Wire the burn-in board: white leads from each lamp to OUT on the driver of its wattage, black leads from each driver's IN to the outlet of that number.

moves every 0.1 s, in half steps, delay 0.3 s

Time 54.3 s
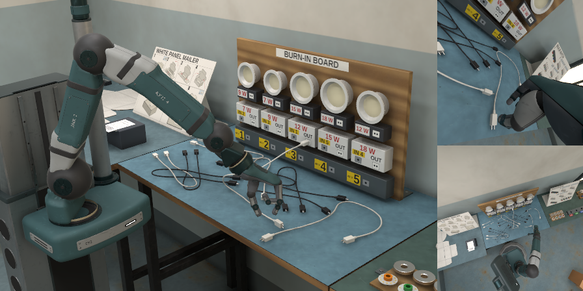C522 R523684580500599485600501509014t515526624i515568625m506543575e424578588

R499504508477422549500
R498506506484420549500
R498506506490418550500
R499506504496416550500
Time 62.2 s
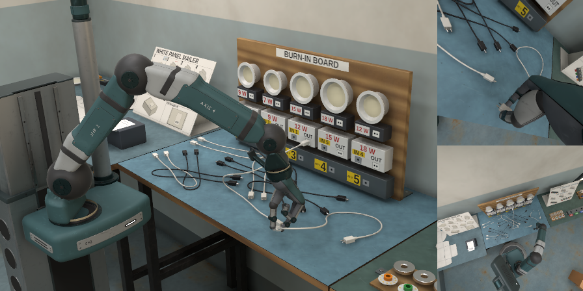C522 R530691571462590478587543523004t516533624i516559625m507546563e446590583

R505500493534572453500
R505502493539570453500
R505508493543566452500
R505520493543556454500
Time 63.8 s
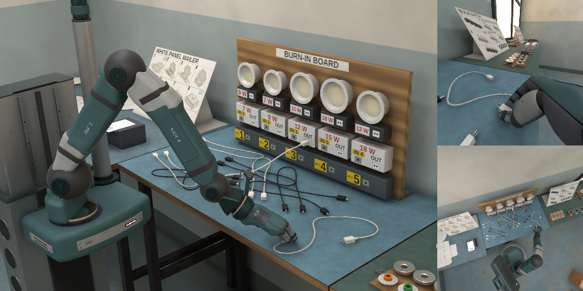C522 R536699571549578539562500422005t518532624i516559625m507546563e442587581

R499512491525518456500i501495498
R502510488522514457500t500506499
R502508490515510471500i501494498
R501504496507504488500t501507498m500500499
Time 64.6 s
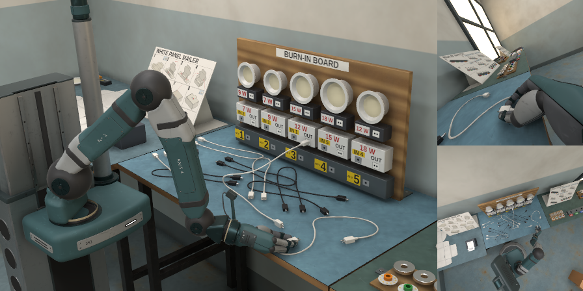C522 R537701568583536541545500410005t517532625i516559625m507545565e456599577

R499496497t500514496i502488496
R492476493500502500500t500516495i502486495m500500499
R485454488t500514496i502487496
R481440487500504500500t500508498i501493498m500501498
R481442487
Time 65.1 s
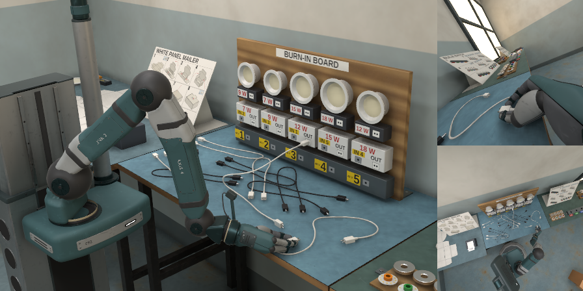C522 R537700569584536541545499410004t517533624i516559625m507545564e456599577

R488464491500502500500
R495486496
hold
R500500500
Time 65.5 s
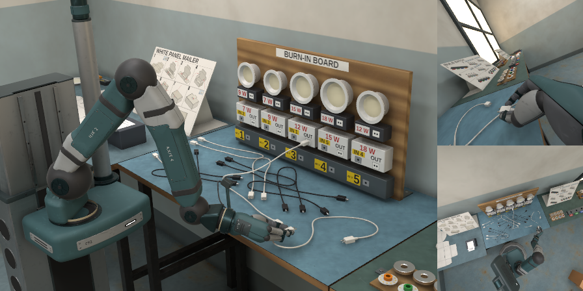C522 R534690566585536539542499409004t516533624i516559625m507545562e447591578

B499500500
B491500500
B477500500
B461500500
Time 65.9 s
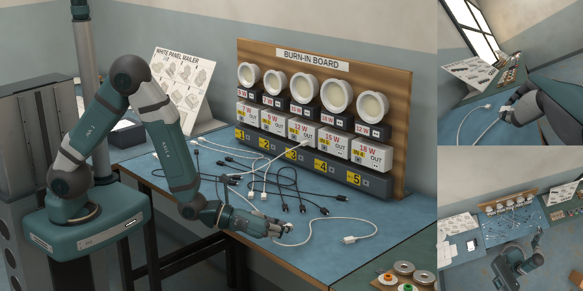C522 R533688565585536539542499409004t516533624i516559625m507546562e445590578

B449500501
B443500501
B445500501
B453500500
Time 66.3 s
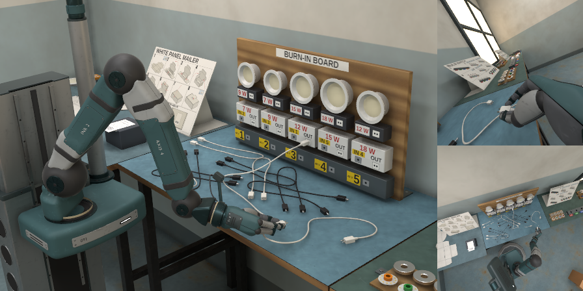C522 R529688569585536539542500409004t516533624i516559625m507546562e439590584

B466500500
B483500500
hold
hold
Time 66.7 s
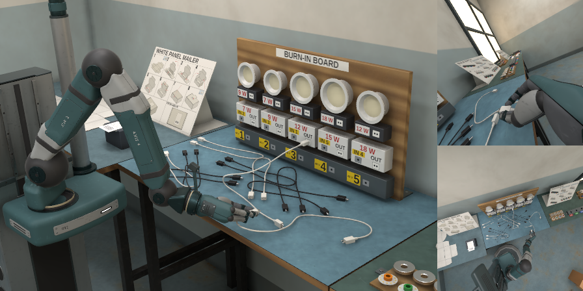C522 R512688587585536539542499409004t516533624i516559625m507546562e424590600

hold
hold
hold
hold
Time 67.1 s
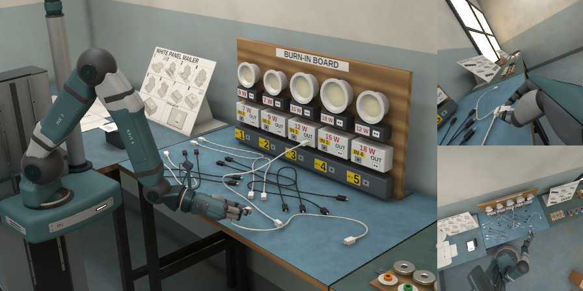C522 R509688590585536539542500409004t516533624i516559625m507546562e421590603

hold
hold
hold
R552488511499494502500
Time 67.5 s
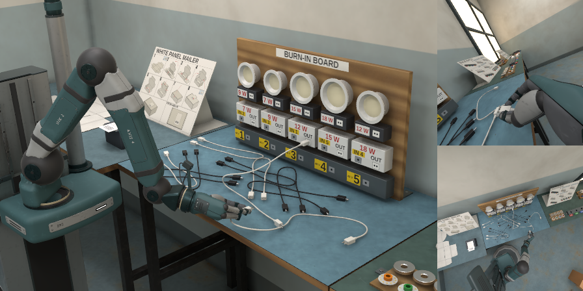C522 R509688590585536539542499409004t516533624i516559625m507546562e421590603

R601476520497490503500
R629468526494488504500t501510497i501492497
R628466528494488504500t501512496i501490496
R628466528496490505500t501513496i502488496
R629468526497490503500t501515495i502486495
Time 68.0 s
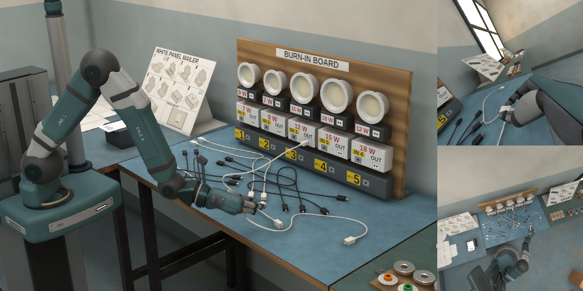C522 R519686592583537542545499411004t515533624i516559625m507546562e423591604

R627468526495490502500t502516494i503484494
R627468526494492504500t502518494i503482494
R629466526496492505500i503482493
R627468526495492502500
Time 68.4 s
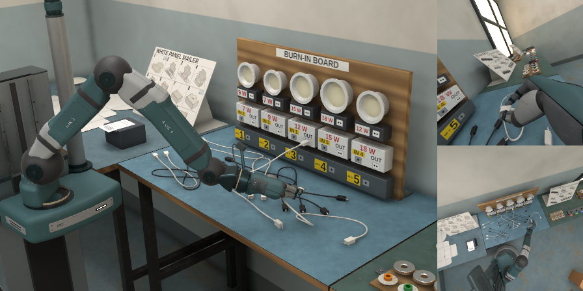C522 R548679599578541547553498415003t516534624i516560625m507546562e430596606

R618474527495492502500
R605484528497494501500
R585498529498494499500
R566510529498494499500
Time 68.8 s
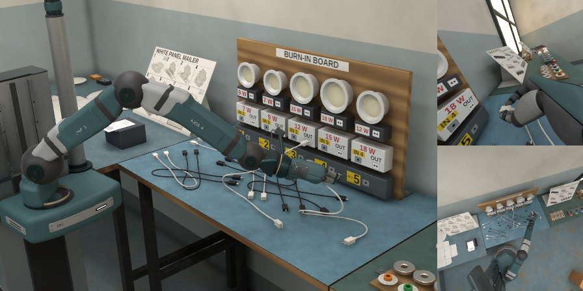C522 R574673606573546550558496419003t516534624i516559625m507546562e440607608

R551516530
R542516526500496500500
R533512521
R523504517501498498500
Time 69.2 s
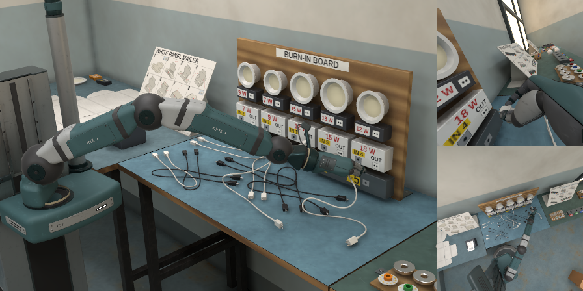C522 R590673613571547553562496421003t516534624i516559625m507546562e450623611

R513500511t501515495i503485495
Rt500509497i501491497
Rt500507498i501493498
hold
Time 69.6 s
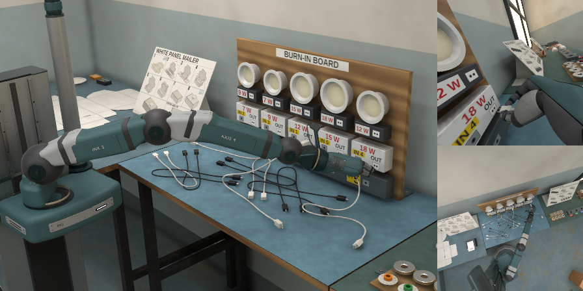C522 R597675617570547555563496423003t516534624i516559625m507546562e454635612

hold
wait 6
R501496503
R504496506
R506496507
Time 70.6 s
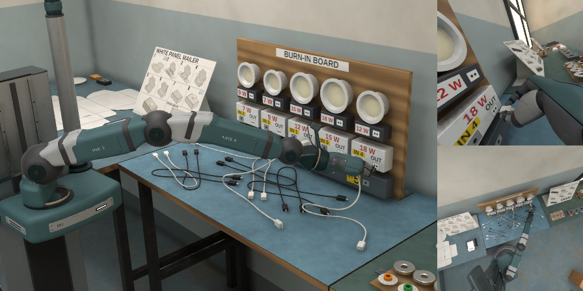C522 R597675617570547555563496423004t516533624i516560625m507546562e455636612

R505500504500500500500
R506498502
R503500503
R503500503
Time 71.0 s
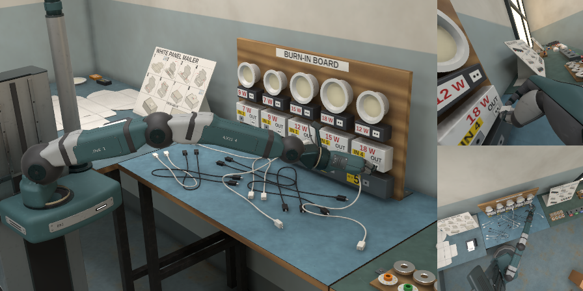C522 R598675618569546555564496423004t516533624i516560625m507546562e455637613

R503500503500500500500
R503500503
R503500503
Rt501509497i502491497
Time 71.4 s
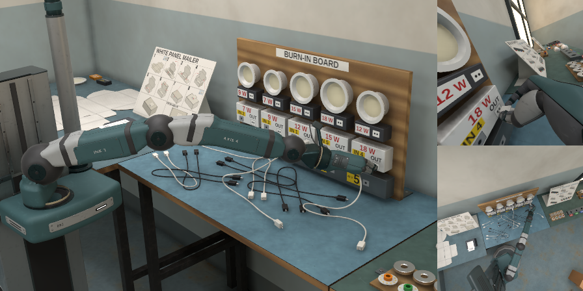C522 R598675619569547555564496423004t516533624i516560625m507546562e455639613

Rt501511497i502489497
Rt501513496i502487495
Rt501514496i502485495
Rt501516495i502484494
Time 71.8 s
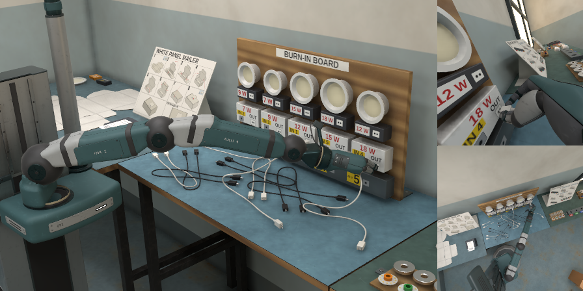C522 R599675619569546555564496423004t516534624i516560625m507546562e456641613

Rt501518494i503482493
hold
Rt502517494
hold
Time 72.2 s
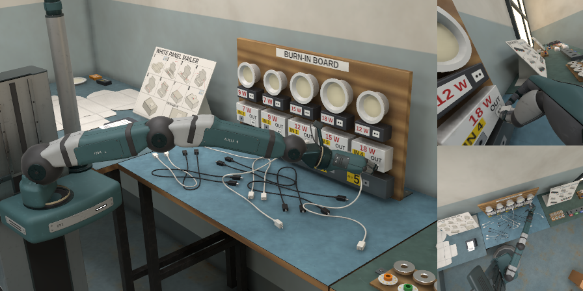C522 R599675619569546555564496423003t515534624i516559625m507546562e456641613

hold
R500502504498498499500t503525490i505475489m499499501
R501502509t503528487i505472486
R501502513t503529487i506471485
R501504513
hold
R502504511
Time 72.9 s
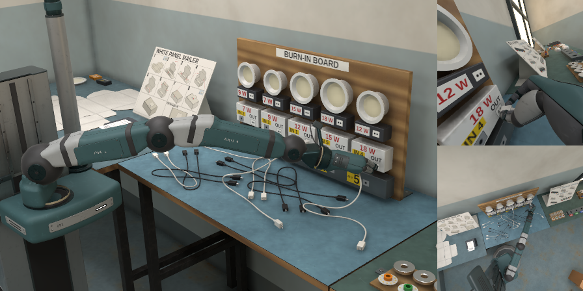C522 R599675619569547555564495424002t516535624i516559625m506545563e456640613

R501502513
hold
hold
hold
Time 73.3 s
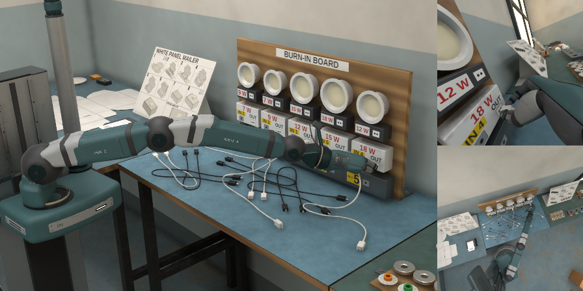C522 R599675620569547555564495424002t516535624i516560625m506545563e456641613

hold
R505508517500498500500
R509510521
R509510521
R509508521
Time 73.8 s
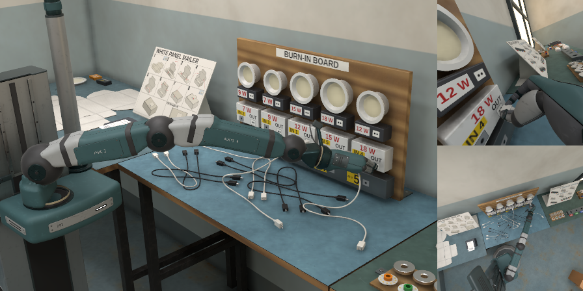C522 R599675620569546555564495424001t516536624i516560625m506545563e456640613

R508508520
R506508519
R506506519499498502500
R506508519
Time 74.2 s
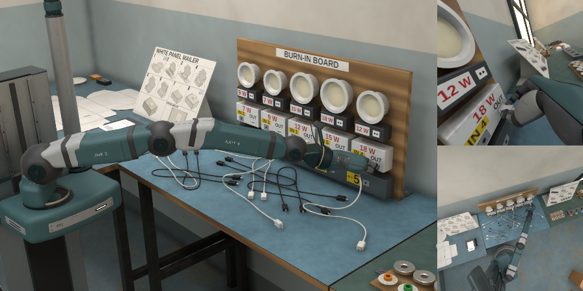C522 R600675621569546556565496424001t515537623i515561625m506545563e456644614

R506508519
R505508521500498500500
hold
hold
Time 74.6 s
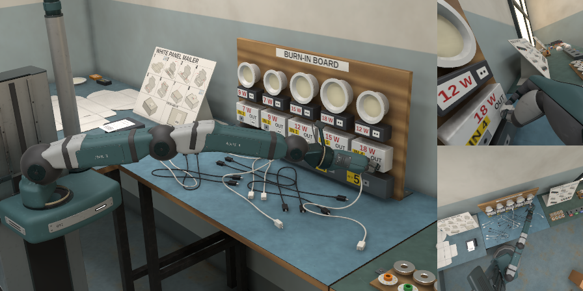C522 R600675621569547556565496424001t515537623i515561625m506545563e457647614

R504508523
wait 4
R503506516t502514495i503483494
R502504511t501500500i500499500
R500502504t500498500i500502500
R497498501500500500500t500496500i500503500
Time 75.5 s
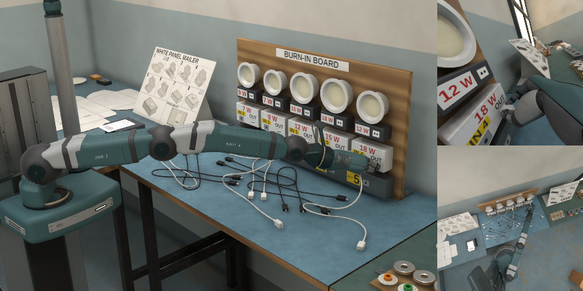C522 R600675622569546556565496424001t515537623i515561625m506545563e457647614

R494496498t500492500i500505499m500500502
R488490491500502500500t500492501i500505500m500499505
R478480479t500494501i500504500m500499504
R464470472501504503500i500500501m500499507
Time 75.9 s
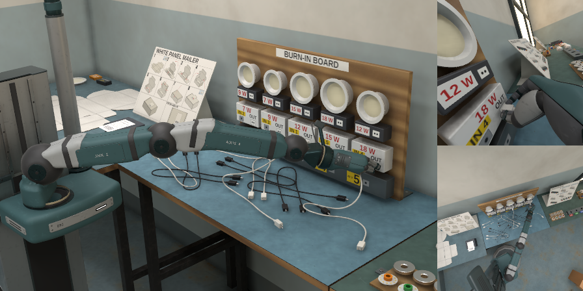C522 R600675622569547556565496424004t515535623i515564626m506545563e457645614

R440462467508508512500i500498500
R418464468516512525500m500500505
R396484481531518548500t501499500
R389506495541524562500m500500502
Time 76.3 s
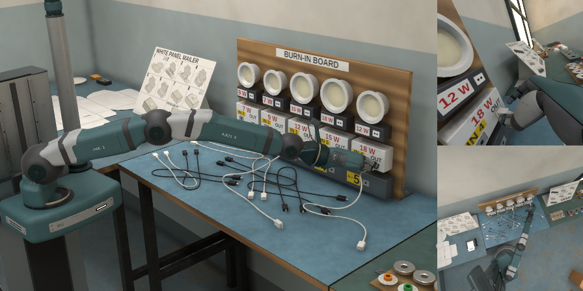C522 R596672618569547555564496423014t515527624i515570626m506543568e454633613

R421512505529518547500t500499500
R467506503511508521500m500501501
Rm500501501
hold
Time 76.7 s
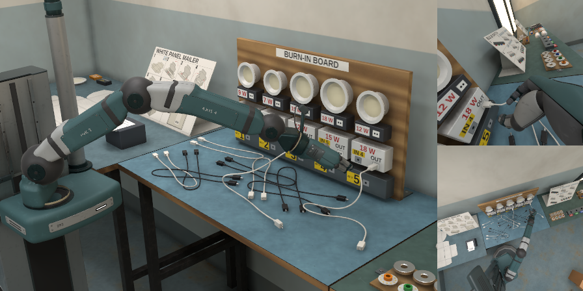C522 R576668613562554557550528418014t515526624i515568625m506543573e442610611

B501500500
B509500500
B523500500
B539500501
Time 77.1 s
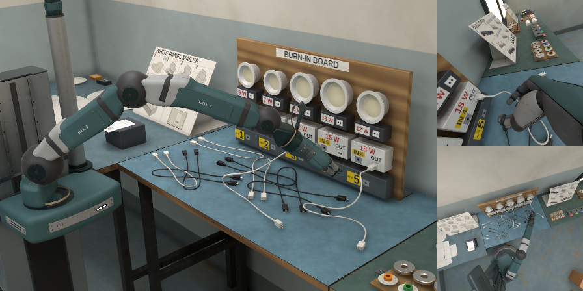C522 R572669614559557557544536418015t515526624i515568625m506544574e441608611

B550500501
B557500500
B557500500
B552500500
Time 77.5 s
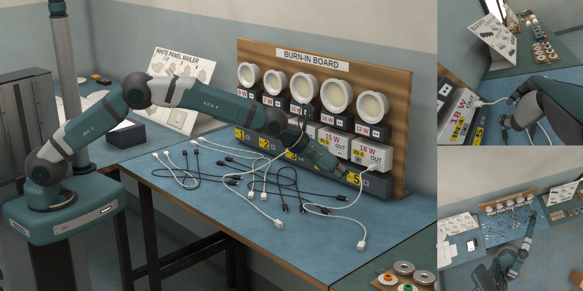C522 R576669610559557557544536418015t515526624i515568625m506544574e447608606

B541500500
B525500500
hold
R497496503500500500500
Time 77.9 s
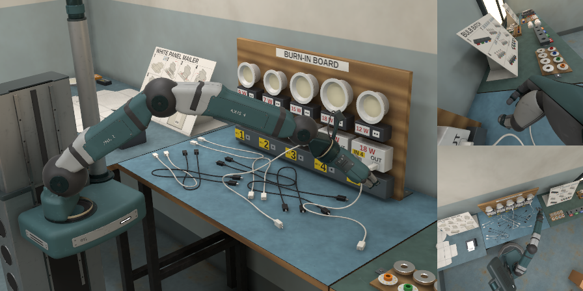C522 R594670592559557557544537418015t515526624i515568625m506544574e463608590

hold
hold
R457510501516514527500
R411518503529530555500
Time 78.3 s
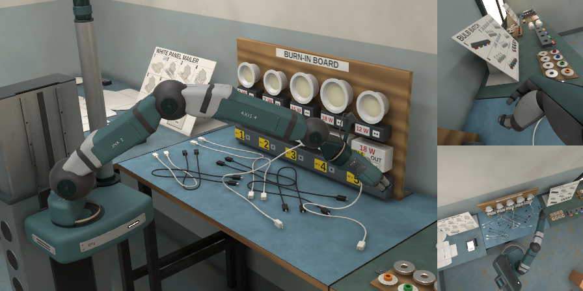C522 R598669588559557557544536418015t515526624i515568625m506544574e467608585

R386522503532540569500
R386524503529544572500
R387526505522546574500
R387524505515548574500
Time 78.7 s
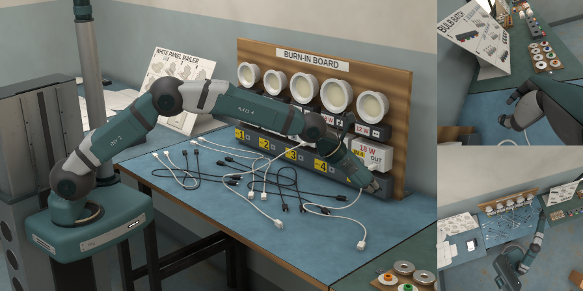C522 R590671588554561558528551419015t515526624i515568625m506544574e465605586

R387526505508548576500
R388526508502548575500
R388526508495548577500
R388526508489546577500
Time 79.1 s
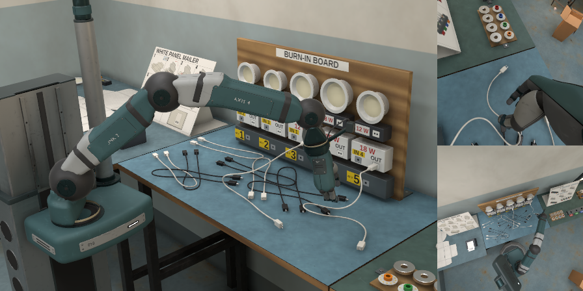C522 R566677588538576553473564428015t515526624i515568625m506544574e463603586

R390528508482544578500
R397526509477538573500
R434518505484522548500
R471506502492508521500
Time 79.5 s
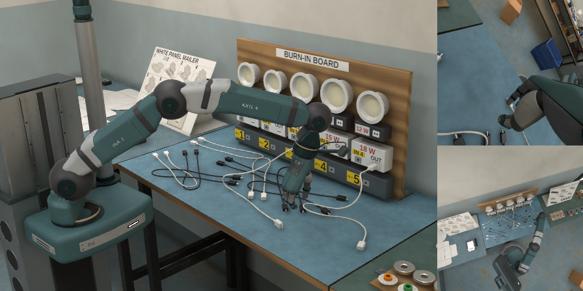C522 R545682589516589544428541443015t515526624i515568625m506544574e468609587

hold
hold
hold
hold
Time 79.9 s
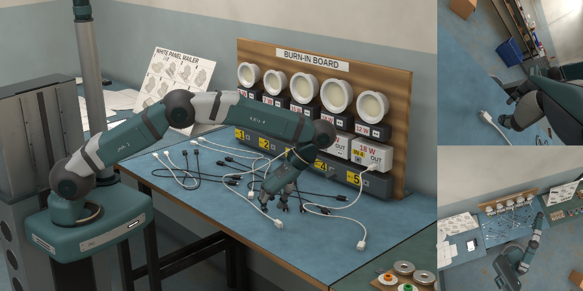C522 R528686589487594531409501459015t515526624i515568625m506544574e472615588

R500500500
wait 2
R512522502
R525542503
R526550503
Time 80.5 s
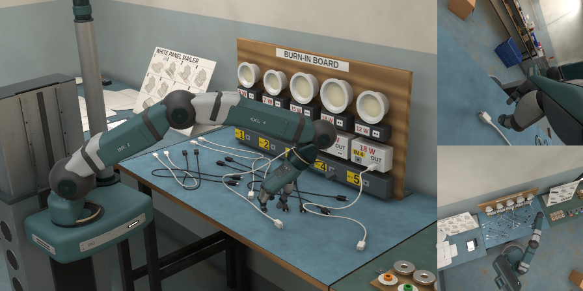C522 R527686589486594531409500459015t515526624i515568625m506544574e472616588

R518542504500498500500
R507536505
R501532503
R497520501
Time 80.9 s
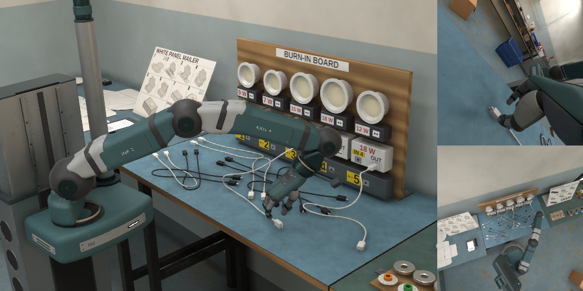C522 R531693590486594531409500459015t515526624i515568625m506544574e476623589

hold
R500502500
hold
hold
